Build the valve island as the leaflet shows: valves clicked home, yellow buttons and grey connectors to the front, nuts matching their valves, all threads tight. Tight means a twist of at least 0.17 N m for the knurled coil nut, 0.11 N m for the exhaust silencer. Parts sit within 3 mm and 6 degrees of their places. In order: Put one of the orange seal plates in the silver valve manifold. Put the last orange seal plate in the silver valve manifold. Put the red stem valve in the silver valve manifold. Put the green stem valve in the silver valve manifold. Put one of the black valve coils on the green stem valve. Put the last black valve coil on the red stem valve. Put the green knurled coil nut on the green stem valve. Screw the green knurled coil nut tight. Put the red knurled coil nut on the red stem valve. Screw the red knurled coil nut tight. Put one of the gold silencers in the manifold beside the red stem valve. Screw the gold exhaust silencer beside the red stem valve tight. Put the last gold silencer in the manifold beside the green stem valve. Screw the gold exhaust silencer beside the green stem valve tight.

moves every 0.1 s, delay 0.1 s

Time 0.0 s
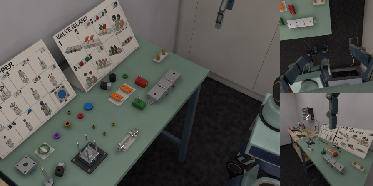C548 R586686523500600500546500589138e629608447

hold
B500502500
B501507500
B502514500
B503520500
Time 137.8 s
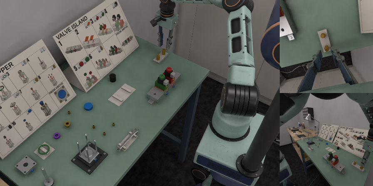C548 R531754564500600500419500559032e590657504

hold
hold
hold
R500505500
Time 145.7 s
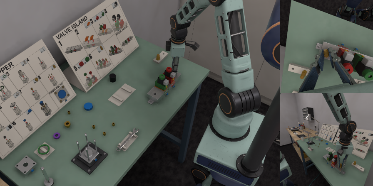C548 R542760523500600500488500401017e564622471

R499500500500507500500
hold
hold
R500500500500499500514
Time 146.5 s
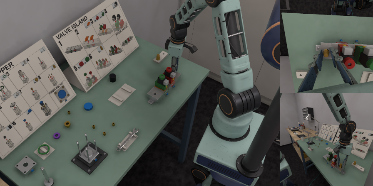C548 R542760523501600500469500405026e563622470

R500500500500484500500
R500499500500470500500
R500498500499457500500
R500498500499448500500e517501506
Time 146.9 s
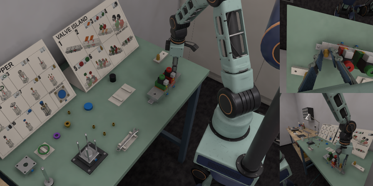C548 R542759523501600500501500400026e566622471

R500499500500444500500
R500500500500444500500
R500500500500444500500
R500500500500444500500e518503508
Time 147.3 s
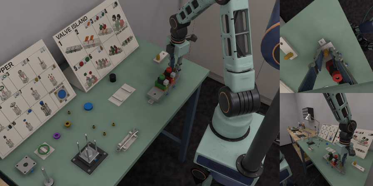C548 R542759523500600500568500426026e571623473

R500500500499444500500
R500500500499444500500
R500501500500444500500
R500500500500444500500e518505508
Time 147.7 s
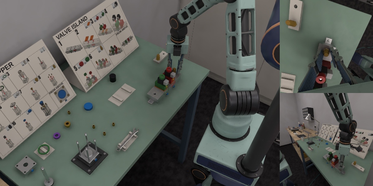C548 R541759523500600500600500502026e578624476

R500500500500445500500
R500500501500445500500
R500500500500444500500e519508509
R500500500500444500500
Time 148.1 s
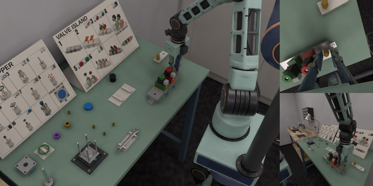C548 R542759523500600500564500577026e586626479

R500500500500444500500
R500501499500444500500e519511510
R500501500500444500500
R500500501500444500500
